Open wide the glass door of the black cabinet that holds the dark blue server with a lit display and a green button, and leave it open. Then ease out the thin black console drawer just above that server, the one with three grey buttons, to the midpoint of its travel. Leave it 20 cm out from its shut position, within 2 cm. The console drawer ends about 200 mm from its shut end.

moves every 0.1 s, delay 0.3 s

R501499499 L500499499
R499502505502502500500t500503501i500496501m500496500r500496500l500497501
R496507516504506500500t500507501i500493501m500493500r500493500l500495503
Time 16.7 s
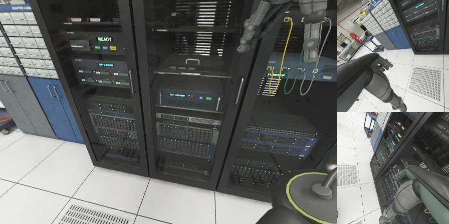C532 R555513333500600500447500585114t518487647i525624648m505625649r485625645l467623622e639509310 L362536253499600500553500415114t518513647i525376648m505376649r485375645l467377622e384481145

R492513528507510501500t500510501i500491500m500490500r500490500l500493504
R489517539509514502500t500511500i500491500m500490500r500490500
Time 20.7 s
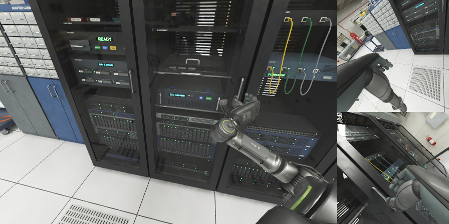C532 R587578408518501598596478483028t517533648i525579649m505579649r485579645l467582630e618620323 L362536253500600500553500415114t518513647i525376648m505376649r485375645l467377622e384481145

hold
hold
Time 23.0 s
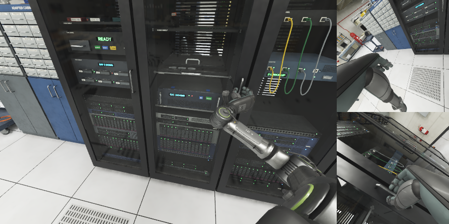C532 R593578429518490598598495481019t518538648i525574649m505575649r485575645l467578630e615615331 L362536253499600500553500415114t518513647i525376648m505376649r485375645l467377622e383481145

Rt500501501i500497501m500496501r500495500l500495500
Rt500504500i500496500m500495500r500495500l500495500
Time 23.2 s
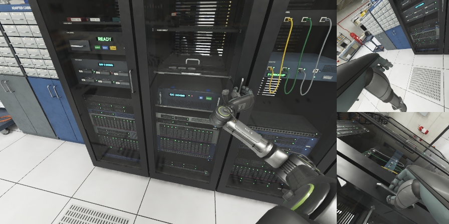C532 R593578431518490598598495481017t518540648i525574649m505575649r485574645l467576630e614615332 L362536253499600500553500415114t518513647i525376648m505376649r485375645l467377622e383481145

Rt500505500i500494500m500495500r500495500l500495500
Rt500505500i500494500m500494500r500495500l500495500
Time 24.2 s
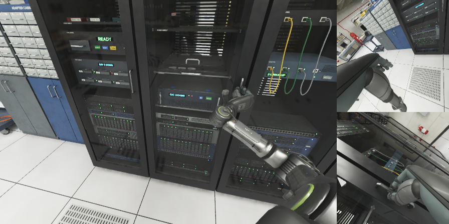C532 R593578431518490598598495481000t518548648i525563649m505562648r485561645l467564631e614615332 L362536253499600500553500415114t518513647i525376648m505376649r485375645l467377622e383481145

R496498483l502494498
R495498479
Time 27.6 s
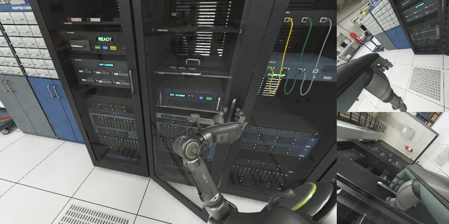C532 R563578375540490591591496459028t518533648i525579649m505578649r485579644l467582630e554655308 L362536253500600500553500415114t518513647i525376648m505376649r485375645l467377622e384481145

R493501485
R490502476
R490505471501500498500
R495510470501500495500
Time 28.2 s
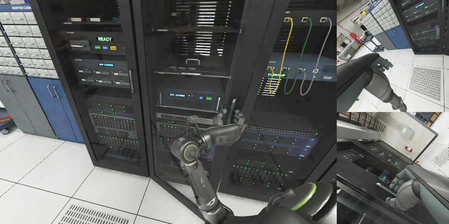C532 R560578372540490591591496459028t518533648i525579649m505578649r485579644l467582630e548657304 L362536253500600500553500415114t518513647i525376648m505376649r485375645l467377622e384481145

R518528483500495484500
R528531491499492482500
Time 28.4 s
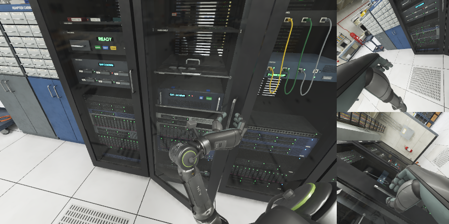C532 R559579367540489591591495459028t518533648i525579649m505578649r485579644l467582630e542659295 L363536253500600500553500415114t518513647i525376648m505376649r485375645l467377622e384481145

R535532497497489480500
R539532504495486480500
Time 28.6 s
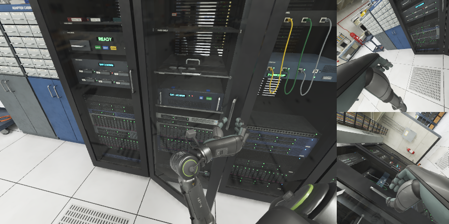C532 R560583363539487591591489460028t518533648i525579649m505578649r485579644l467582630e543662284 L363536253500600500553500415114t518513647i525376648m505376649r485375645l467377622e384481145

R541531508493485481500
R540529513491484482500
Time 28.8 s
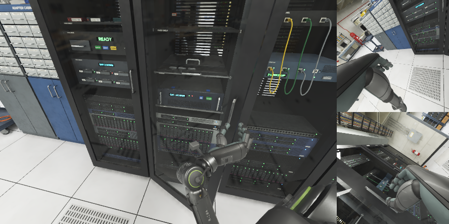C532 R563587361534483593591480463028t518533648i525579649m505578649r485579644l467582630e553664273 L363536253500600500553500415114t518513647i525376648m505376649r485375645l467377622e384481146

R539527517490484483500
R537525521489483483500
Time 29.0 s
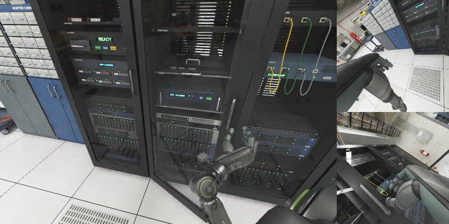C532 R569592361525481595590469470028t518533648i525579649m505578649r485579644l467582630e571663265 L362536253500600500553500415114t518513647i525376648m505376649r485375645l467377622e384481146

R534524525489483484500
R530523528488483484500
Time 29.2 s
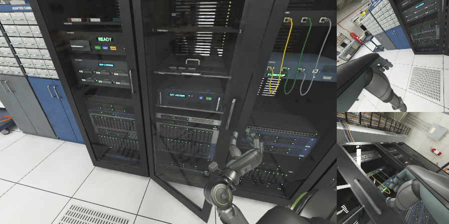C532 R574598363514483598588458480028t518533648i525579649m505578649r485579644l467582630e591658259 L362536254500600500553500415114t518513647i525376648m505376649r485375645l467377622e384481146

R526522531488483485500
R522521532488483486500
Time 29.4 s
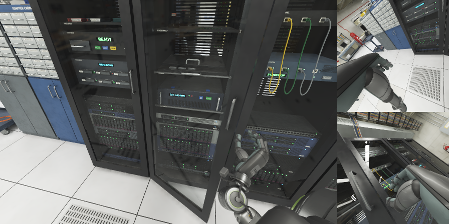C532 R580602367503488599585449491028t518533648i525579649m505578649r485579644l467582630e610649258 L362536254500600500553500415114t518513647i525376648m505376649r485375645l467377622e384481146

R517521533487483487500
R512520533487482487500
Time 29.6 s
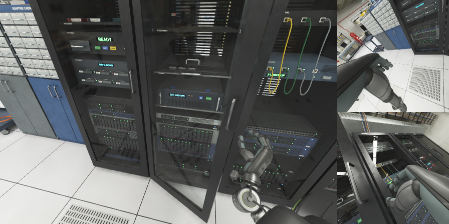C532 R584606371492494600581441503028t518533648i525579649m505578649r485579644l467582630e626637259 L362536254500600500553500415114t518513647i525376648m505376649r485375645l467377622e384481146

R507519531486482488500
R501518527486482490500
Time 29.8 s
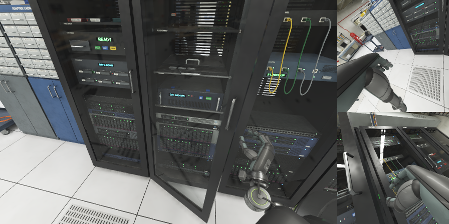C532 R588610377482502598574435514028t518533648i525579649m505578649r485579644l467582630e638625262 L362536254500600500553500415114t518513647i525376648m505376649r485375645l467377622e383481146

R494516521486483491500
R487515514487484494500
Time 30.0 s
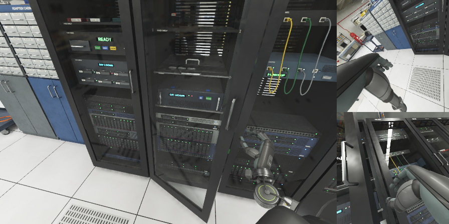C532 R589614382473510596567431527028t518533648i525579649m505578649r485579644l467582630e645615267 L362536254500600500553500415114t518513647i525376648m505376649r485375645l467377622e383481146

R480514507488484496500
R476513499489486498500
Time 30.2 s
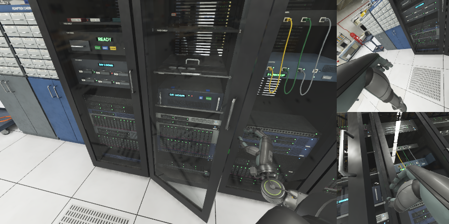C532 R589618387464519591559430539028t518533648i525579649m505578649r485579644l467582630e650605271 L362536254500600500553500415114t518513647i525376648m505376649r485375645l467377622e383481146

R474511492489487499500
R472509485489488500500
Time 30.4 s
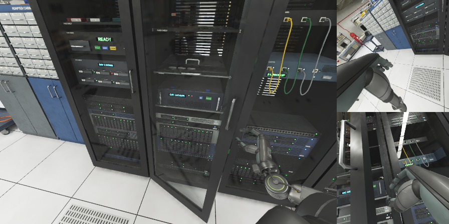C532 R587621389456528585552430549028t518533648i525579649m505578649r485579644l467582630e653598275 L362536254500600500553500415114t518513647i525376648m505376649r485375645l467377622e383481146

R471508479489488500500
R468508471488488501500
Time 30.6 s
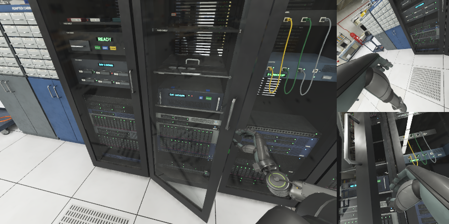C532 R583624390449534579547433558028t518533648i525579649m505578649r485579644l467582630e654596277 L362536254499600500553500415114t518513647i525376648m505376649r485375645l467377622e384481146

R463508465487488501500t502496501
R460508461486489502500
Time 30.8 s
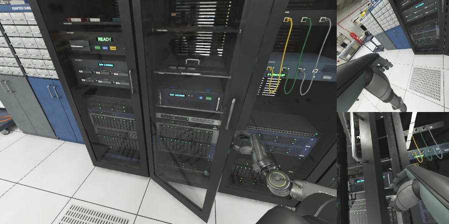C532 R579626388444538574542437565027t517534647i525579649m505578649r485579644l467582630e654594277 L362536254499600500553500415114t518513647i525376648m505376649r485375645l467377622e384481146

R457508460486489503500t502497501
R455508461486490504500
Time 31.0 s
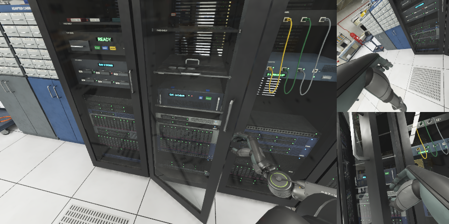C532 R574628383440543567538442572026t516535647i525579649m505578649r485579644l467582630e655593277 L362536254499600500553500415114t518513647i525376648m505376649r485375645l467377622e383481146

R454508462486490504500
R452508464487490505500
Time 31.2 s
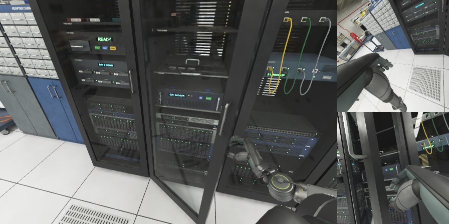C532 R567630377435547560534448578027t518533648i525579649m505578649r485579644l467582630e655593275 L362536254499600500553500415114t518513647i525376648m505376649r485375645l467377622e384481146

R451509466488490505500
R449509470490490506500
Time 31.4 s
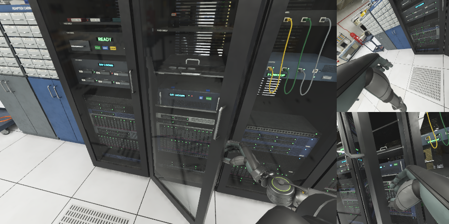C532 R560632370431550552531455584028t518532648i525579649m505578649r485579644l467582630e655596272 L362536254499600500553500415114t518513647i525376648m505376649r485375645l467377622e384481146

R446509473492490507500t500499500
R445508476494489507500t499500500
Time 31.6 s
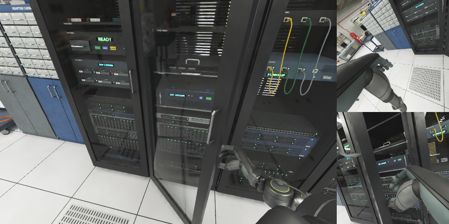C532 R552633364427552545527462588028t519532648i525579649m505578649r485579644l467582630e652602269 L362536254499600500553500415114t518513647i525376648m505376649r485375645l467377622e384481146

R443507477496489507500
R443505478498488507500
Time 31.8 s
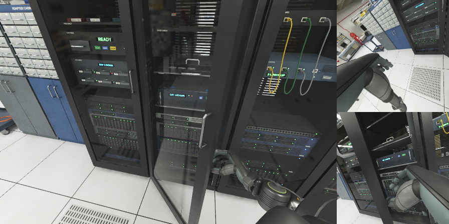C532 R544635359424552538524469592028t519532648i525579649m505578649r485579644l467582630e647611265 L362536254499600500553500415114t518513647i525376648m505376649r485375645l467377622e384481146

R443503477500488507500
R444501475502488507500
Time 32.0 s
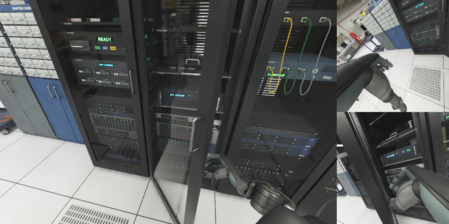C532 R535637354420550532520473594028t518533648i525579649m505578649r485579644l467582630e639623260 L362536254499600500553500415114t518513647i525376648m505376649r485375645l467377622e384481146

R446499474503488506500
R447496472505487505500
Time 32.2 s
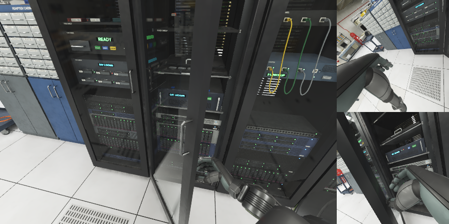C532 R525638351416547526516475596028t517533648i525579649m505578649r485579644l467582630e630634256 L362536254499600500553500415114t518513647i525376648m505376649r485375645l467377622e384481146

R447493472507486503500
R447491471509485502500
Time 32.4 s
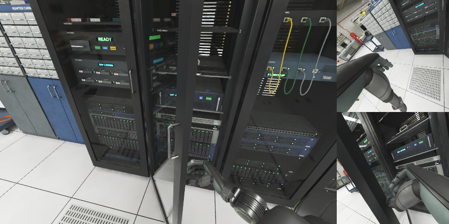C532 R516638346413544521511475596028t517533648i525579649m505578649r485579644l467582630e618643251 L362536254499600500553500415114t518513647i525376648m505376649r485375645l467377622e384481146

R447489472511483501500
R448487473513481500500t501500500
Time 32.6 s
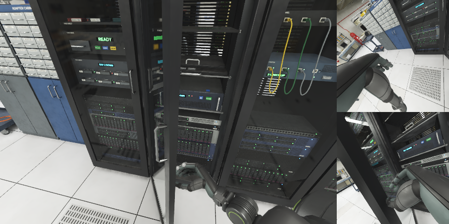C532 R507637342410541516505473596028t517533648i525579649m505578649r485579644l467582630e606650246 L362536254499600500553500415114t518513647i525376648m505376649r485375645l467377622e384481146

R448486476514480499500
R449486480515479498500
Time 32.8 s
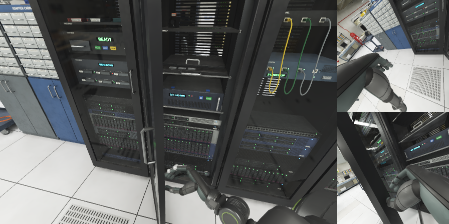C532 R498636337408539511498468595028t517533648i525579649m505578649r485579644l467582630e595654242 L362536254499600500553500415114t518513647i525376648m505376649r485375645l467377622e384481146

R450486485516479498500
R452487490517479498500
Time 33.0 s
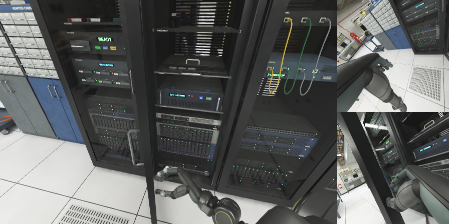C532 R489634332408538505490462592028t517533648i524579649m505578649r485579644l467582630e584658240 L362536254500600500553500415114t518513647i525376648m505376649r485375645l467377622e384481146

R453487494517479498500
R454487497518480498500
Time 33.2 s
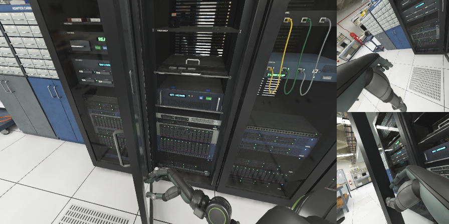C532 R481631328408538498480454587028t518533648i525579649m505578649r485579644l467582630e575660242 L362536254500600500553500415114t518513647i525376648m505376649r485375645l467377622e384481146

R454487499518480498500
R455487500518481498500
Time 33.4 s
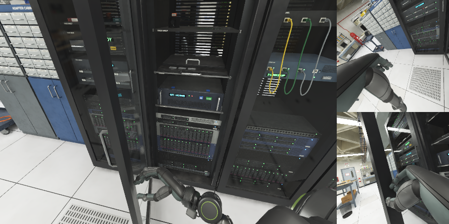C532 R472629326409540492470447579028t518533648i525578649m505578649r485579644l467582630e567662246 L362536254500600500553500415114t518513647i525376648m505376649r485375645l467377622e384481146

R454488501518481499500
R454488501519482500500
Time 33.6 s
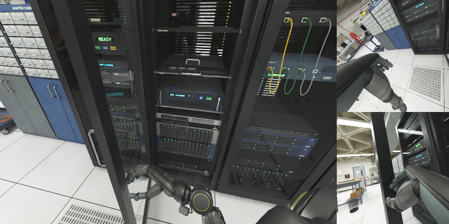C532 R465627325410542485461440569028t518533648i525578649m505578649r485579644l467582630e561664253 L362536254500600500553500415114t518513647i525376648m505376649r485375645l467377622e384481146

R453487501519482501500
R453487502519482502500m500501501
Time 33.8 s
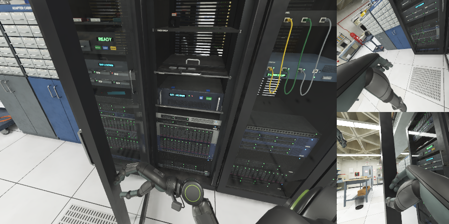C532 R457625325412544480453433558027t518533648i525578649m505578649r485579644l467582630e554664261 L362536254500600500553500415114t518513647i525376648m505376649r485375645l467377622e384481146

R454486504519483503500
R454486507520484504500
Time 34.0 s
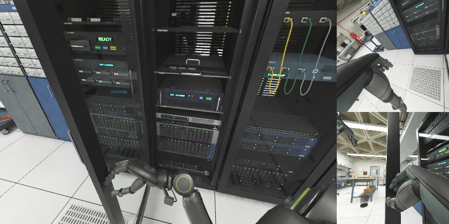C532 R450623325415546476448428546027t518533648i525578649m505578648r485579644l467582630e547664269 L362536253500600500553500415114t518513647i525376648m505376649r485375645l467377622e384481146

R454486510521485504500
R452485514521486505500r500501501
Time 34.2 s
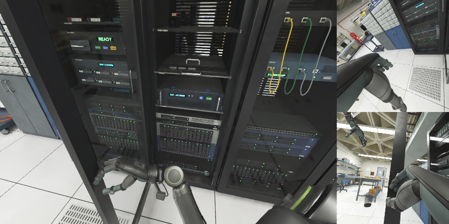C532 R442621325417549473445423532027t518533648i525578649m505578649r485579644l467582630e539663276 L362536253500600500553500415114t518513647i525376648m505376649r485375645l467377622e384481146

R451485517522487505500
R449485521522489506500r500502501
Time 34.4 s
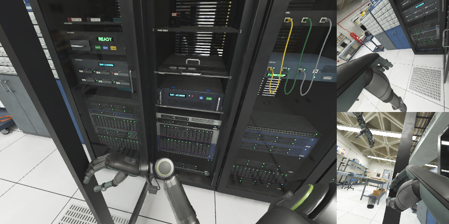C532 R434619325419550470444419518028t518533648i525578649m505579649r485578644l467582630e532661283 L363536253500600500553500415114t518513647i525376648m505376649r485375645l467377622e384481145

R448485523522491505500
R447486524522494505500l500501501
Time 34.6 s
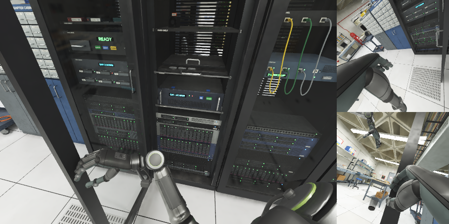C532 R427617327420552470445417503028t518533648i525578649m505579649r485578644l467582630e526657291 L363536253500600500553500415114t518513647i525376648m505376649r485375645l467377622e384481145

R448486525521496505500
R450487526520498504500
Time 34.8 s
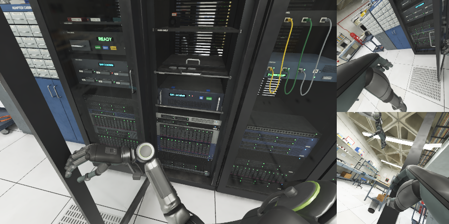C532 R418615330420553470448415489028t518533648i525578649m505579649r485579645l467581629e519653299 L363536253500600500553500415114t518513647i525376648m505376649r485375645l467377622e384481145

R454488527518500504500r500499500
R459490526515502503500
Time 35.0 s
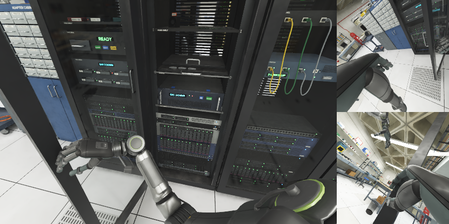C532 R409613334420554473451416476028t518533648i525578649m505579649r485580645l467581630e513647306 L363536253500600500553500415114t518513647i525376648m505376649r485375645l467377622e384481145

R463492524513503502500
R469493521511503502500
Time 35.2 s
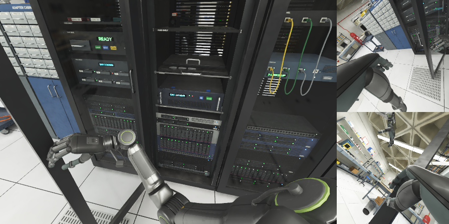C532 R401611339419555478454418466028t518533648i525578649m505579649r485580645l467582630e507642312 L363536253500600500553500415114t518513647i525376648m505376649r485375645l467377622e385481145

R474493518510503502500
R480494515508503501500
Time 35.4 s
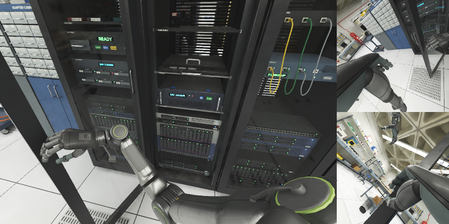C532 R393609343418555483456421458028t518533648i525578649m505579649r485579645l467582630e502636317 L363536253500600500553500415114t518513647i525376648m505376649r485375645l467377622e385481145

R484495512506503501500
R490497507504502500500
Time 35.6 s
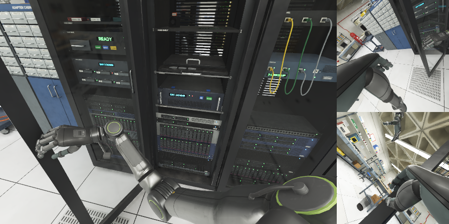C532 R387608347417555488456423454028t518533648i525578649m505579649r485579645l467582630e499632320 L363536253500600500553500415114t518513647i525376648m505376649r485375645l467377622e385481145

hold
hold
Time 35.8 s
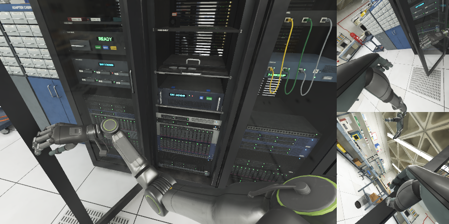C532 R383607350417555491456425451028t518533648i525578649m505579649r485579645l467582630e496629322 L363536253500600500553500415114t518513647i525376648m505376649r485375645l467377622e385481145

hold
hold
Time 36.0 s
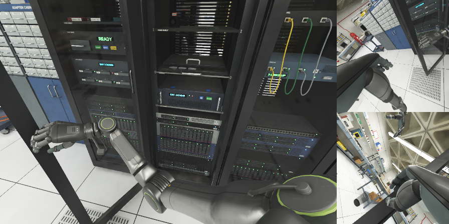C532 R381607352417555494455426449028t518533648i525578649m505579649r485579645l467582630e495627323 L363536253500600500553500415114t518513647i525376648m505376649r485375645l467377622e385481145

R502499500
hold
